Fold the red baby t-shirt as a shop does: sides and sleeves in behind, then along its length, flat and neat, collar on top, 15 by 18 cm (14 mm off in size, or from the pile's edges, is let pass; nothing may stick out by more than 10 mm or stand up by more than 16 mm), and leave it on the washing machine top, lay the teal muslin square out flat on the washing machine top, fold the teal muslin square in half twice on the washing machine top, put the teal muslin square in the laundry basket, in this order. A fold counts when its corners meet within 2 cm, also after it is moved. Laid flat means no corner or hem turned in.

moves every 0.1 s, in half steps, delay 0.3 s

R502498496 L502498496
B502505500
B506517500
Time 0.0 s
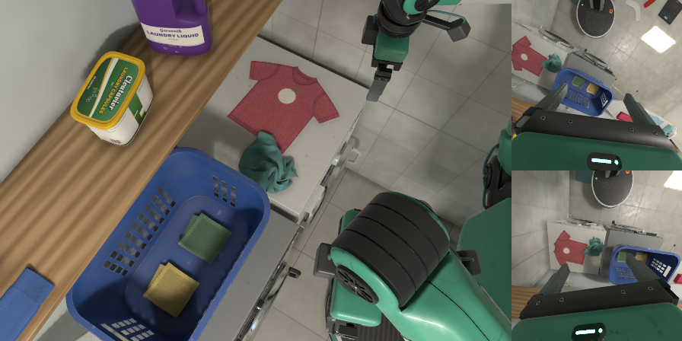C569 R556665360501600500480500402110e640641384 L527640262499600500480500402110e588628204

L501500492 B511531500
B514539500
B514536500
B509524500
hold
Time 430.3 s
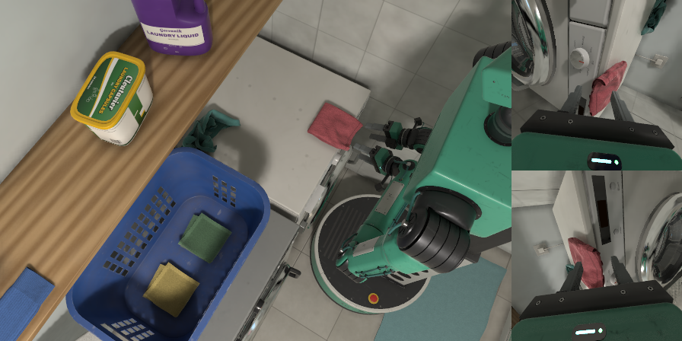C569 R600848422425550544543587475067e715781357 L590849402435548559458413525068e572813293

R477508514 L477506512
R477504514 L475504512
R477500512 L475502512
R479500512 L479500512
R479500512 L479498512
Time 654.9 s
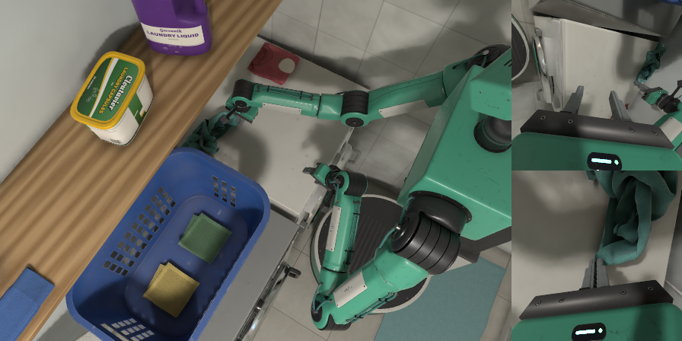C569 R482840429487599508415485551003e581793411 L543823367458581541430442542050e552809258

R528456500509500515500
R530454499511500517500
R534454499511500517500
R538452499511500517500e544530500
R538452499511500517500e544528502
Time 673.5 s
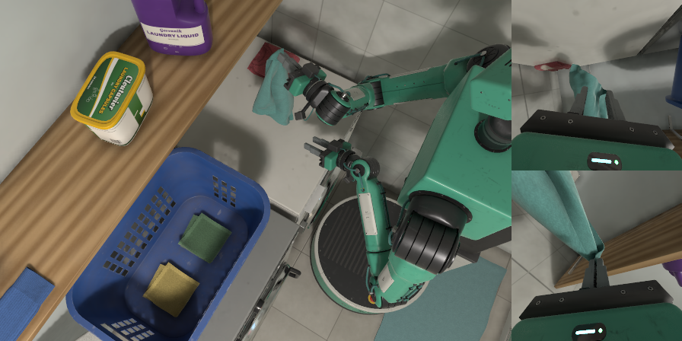C569 R515737425440500580428457446002e596799431 L542813395427536559432474432035e600822276

R501502506502508502500e501508484 L500492518516488497500
R502504504502508502500 L500494518514490497500
R501504506502508504500 L499494516514490497500
R500502506502508504500 L499496516512490497500
R500502506500508502500 L501494514512492497500
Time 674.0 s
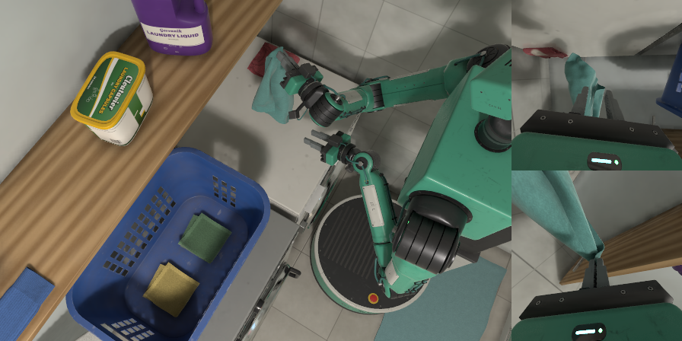C569 R515739427446498584425455451002e596801429 L541811400422530555439486422032e607822284

R502502504500506502500e499504488 L501496514512492499500
R502502504502506502500e504510480 L499496512510492499500
R502502502502506502500e504510476 L499496510508492499500
R502500502500506502500e504508478 L499494510508494499500
Re503506486 L501496506506496499500
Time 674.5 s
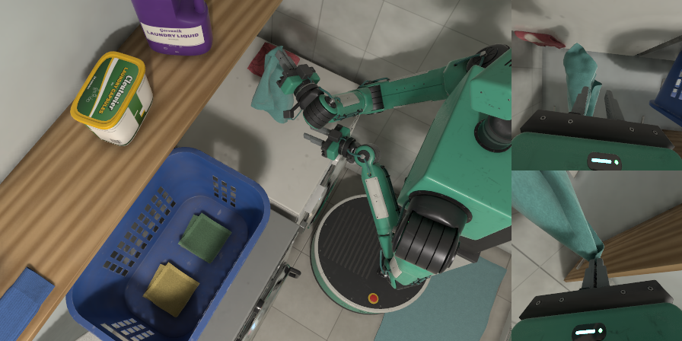C569 R514740429451497587423454456002e596802426 L541811404418526552445495416032e611821290

hold
L502500498
hold
hold
hold
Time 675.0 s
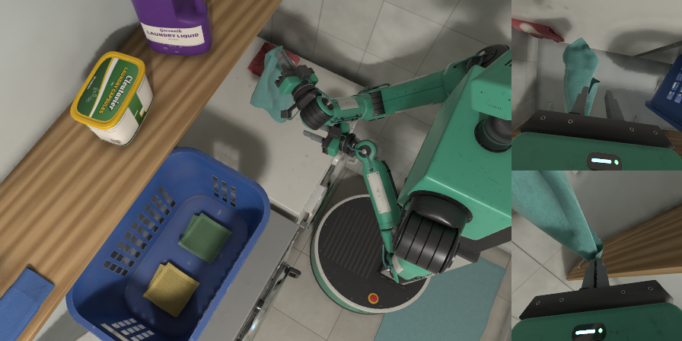C569 R514740430454496589422453458002e597803423 L541810406417524550449500414032e613821292

hold
R500498496
hold
hold
hold
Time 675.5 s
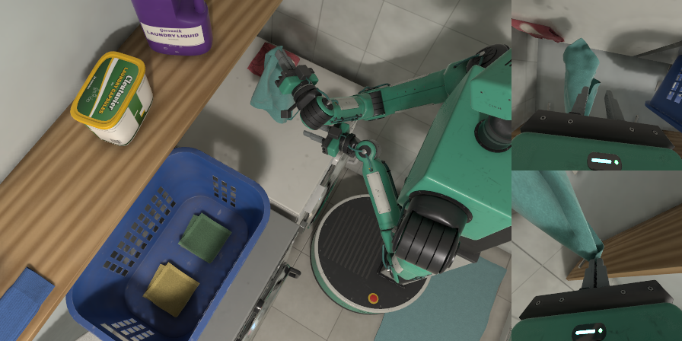C569 R514740430454496589422453458002e597803423 L541810406417524550449500414032e613821292

hold
hold
hold
hold
L492500499500502500497
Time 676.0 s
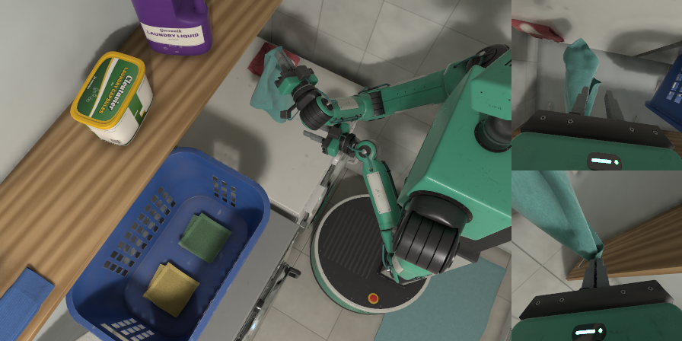C569 R514740429454496589422453458002e596803423 L541810406417524550449500414032e613821292

L482502500500504500500
L476504502502504502500
L474504502502506502500
L470504503500506502500e458508493
L467504505500508502500
L465506507502508502497
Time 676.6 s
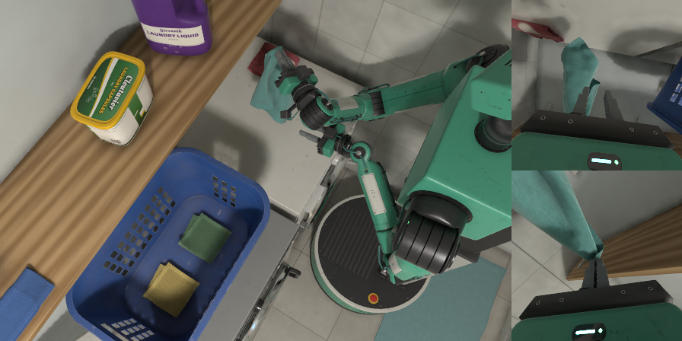C569 R514740429454496589422453458002e596803423 L535811407418523553445500416029e608822291

L465506507502508500500
L465502511502508500500
L465502513502508502500
L466500517502506502500
L466498519500504502500
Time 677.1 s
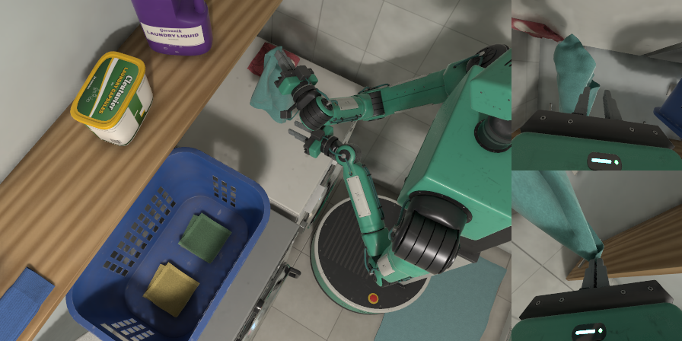C569 R514740429454496589422453458002e596803423 L526813409422522558440500420026e597823290

L466498519
L466498519
L468498519
L470498522e464498523
L472498522
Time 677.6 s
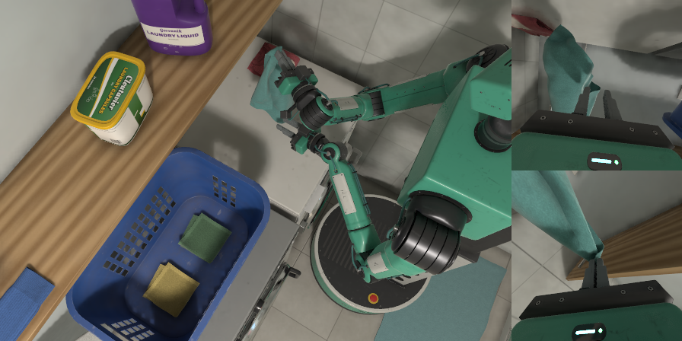C569 R514740429454496589422453458002e596803423 L517813414424521561438500422026e588823294

L472498520
L476498518
L480498518
L483498517
L485498515
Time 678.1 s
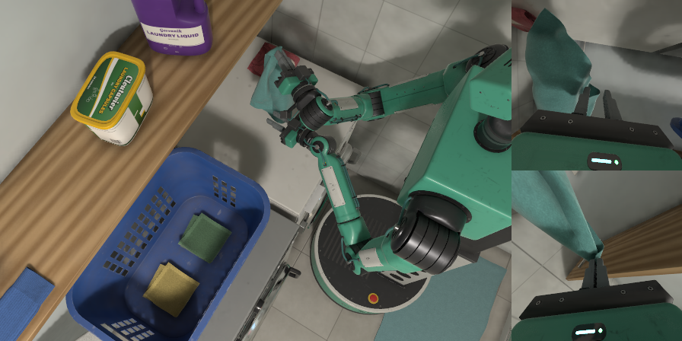C569 R514740429454496589422453458002e596803423 L509813420424521561438500422026e581822300

hold
L500498502
hold
hold
hold
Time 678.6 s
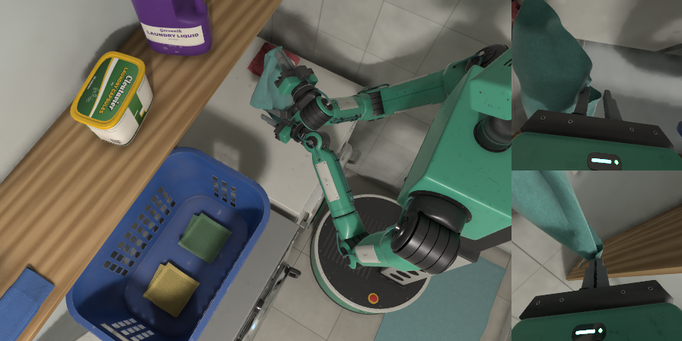C569 R514740429454496589422453458002e596803423 L505813423424521561438500422026e579821303

hold
L506498502
L510498505500500500503
L511498507
L511498507
L510498505
L508496501
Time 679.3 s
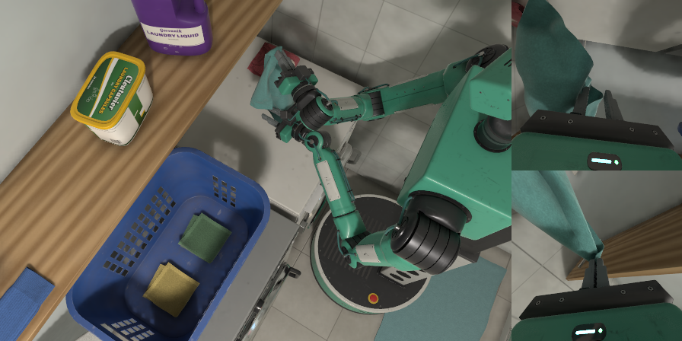C569 R514740429454496589422453458002e596803423 L507813424424521561438500422029e580821304

L504492498
L502488498
L502484500
L502484500
L502484498
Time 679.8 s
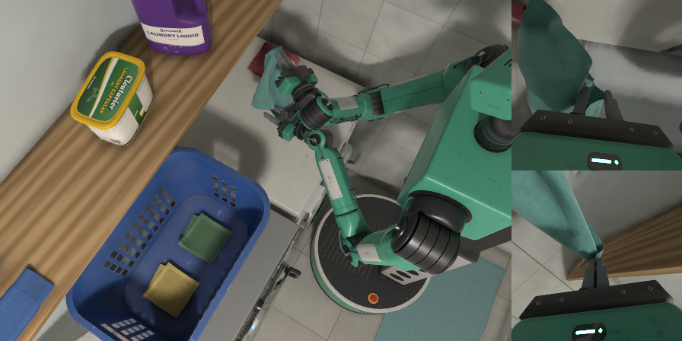C569 R514740429454496589422453458002e596803423 L508812425424521561438500422029e580821305

L502484498
hold
hold
hold
hold
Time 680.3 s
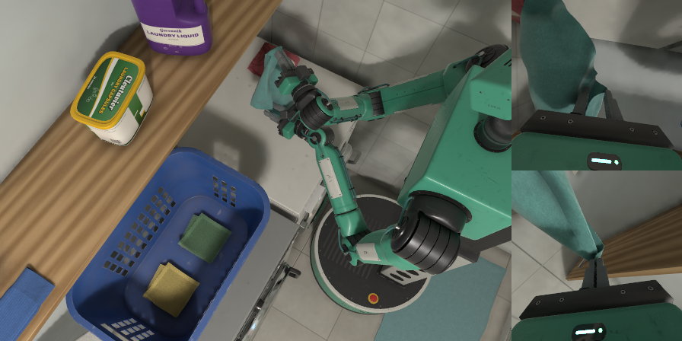C569 R514740429454496589422453458002e596803423 L508809425424521561438500422029e580821306

hold
hold
hold
hold
hold
hold
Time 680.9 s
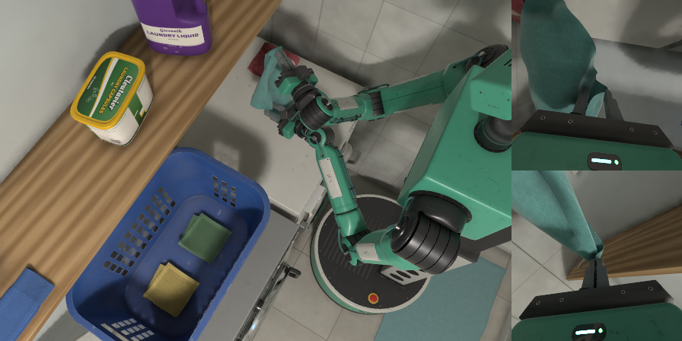C569 R514740429454496589422453458002e596803423 L508809425424521561438500422029e580821306

L502494498502500500497
L500490498502500500489
L500488498
L500490498500500500482
L500492498
L500494496
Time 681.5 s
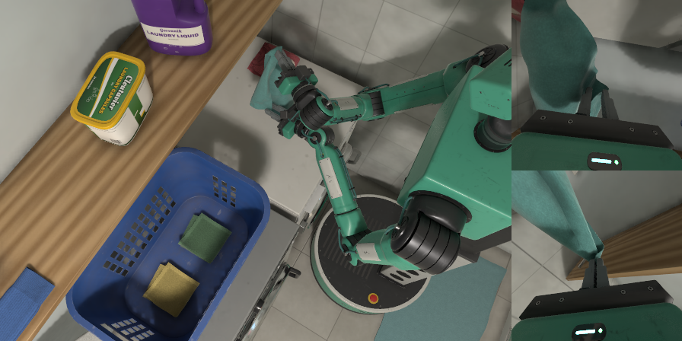C569 R514740429454496589422453458002e596803423 L508808425424520561438500422018e579821306

hold
hold
hold
hold
hold
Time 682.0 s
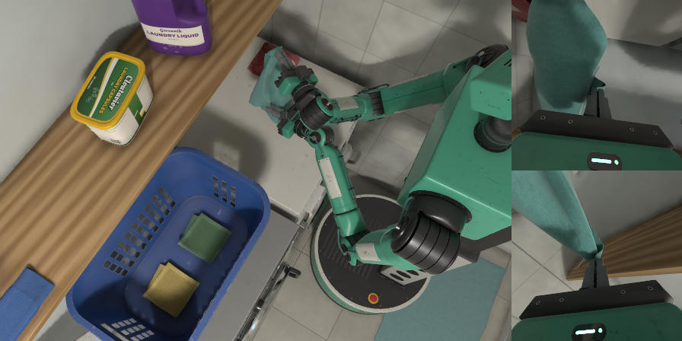C569 R514740429454496589422453458002e596803423 L508807424424521561437500422002e579821306

hold
hold
hold
hold
hold
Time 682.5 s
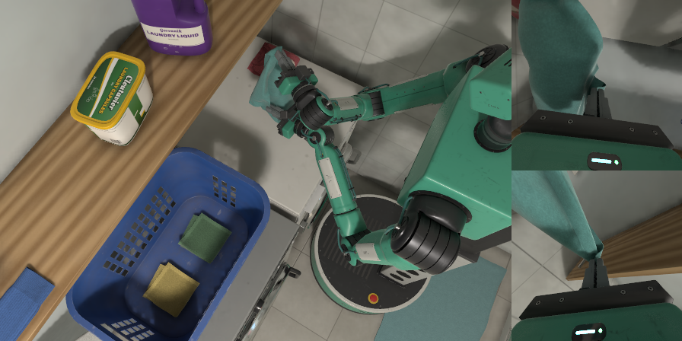C569 R514740429454496589422453458002e596803423 L508807424424521561438500422002e579821306

hold
hold
hold
hold
hold
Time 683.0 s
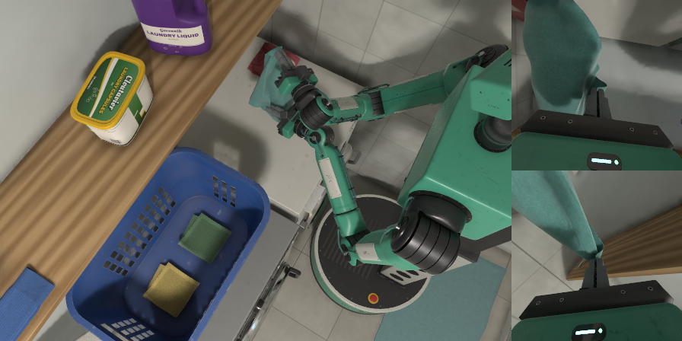C569 R514740429454496589422453458002e596803423 L508807424424521561438500422002e579821306

hold
hold
hold
hold
hold
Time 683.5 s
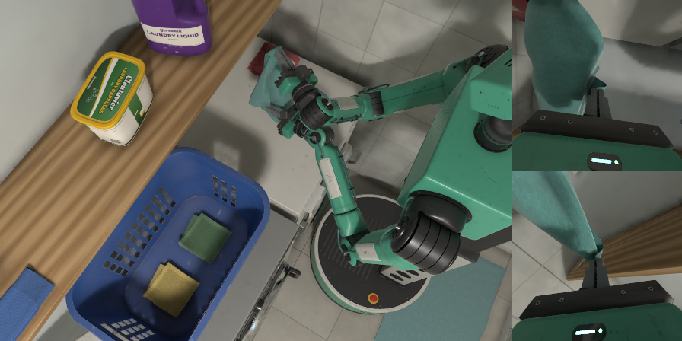C569 R514740429454496589422453458002e596803423 L508807424424521561438500422002e579821306

hold
hold
R504496504498500502500 L500492494496502502500
R505494508494498503500 L499486488492504503500
R507494513490498503500 L495482484488504505500
R507494513488498505500 L496480482485504507500
